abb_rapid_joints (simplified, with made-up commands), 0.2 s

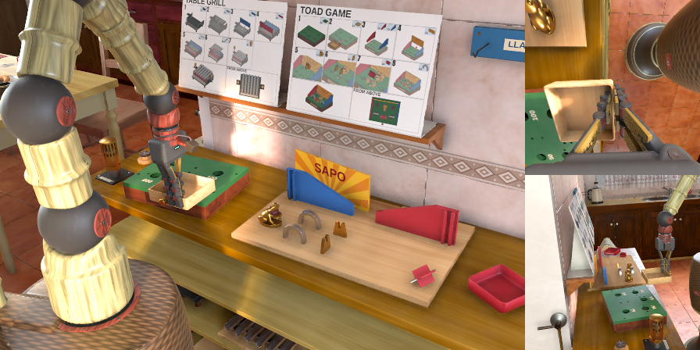R joints 1 -5 31 118 -2 37 -73, 426 -9 131, -1 -2 -100, -96 29 0, 4. Torso joints 159. Base. Camera -697 -598 829, 85 27 -46, 27 -96 -6
MoveAbsJ [0.6,-5.3,31.0,117.6,-1.8,36.9,-72.6], v10, fine, tool0;
g_MoveTo 3.9;
Set_torso [158.9];
Set_base [0.0,0.0,0.0];

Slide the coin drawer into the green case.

MoveAbsJ [-6.5,-4.8,31.9,117.8,0.0,35.2,-68.3], v300, fine, tool0;
g_MoveTo 0.5;
Set_base [-0.2,-0.2,0.0];
